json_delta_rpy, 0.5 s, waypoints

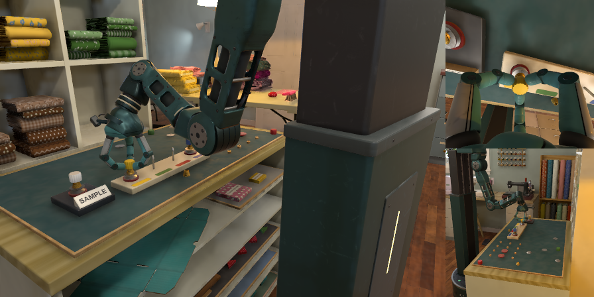R 439 85 841, 0 0 -100, -5 -100 0, 22, tips 0 -19 137, 17 10 137, -18 10 137. Base. Camera -282 418 1145, 69 -65 -32, -68 -73 -1

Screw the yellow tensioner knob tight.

{"arm": {"position": {"x": -0.2, "y": -0.4, "z": -1.0}, "rotation": {"roll": -0.2, "pitch": 0.3, "yaw": -43.4}, "grip": 0.04, "thumb": {"thumb_x": 0.0, "thumb_y": 11.9, "thumb_z": -9.1}, "index": {"index_x": -16.5, "index_y": -9.3, "index_z": -14.1}, "middle": {"middle_x": 16.8, "middle_y": -9.7, "middle_z": -13.6}}}
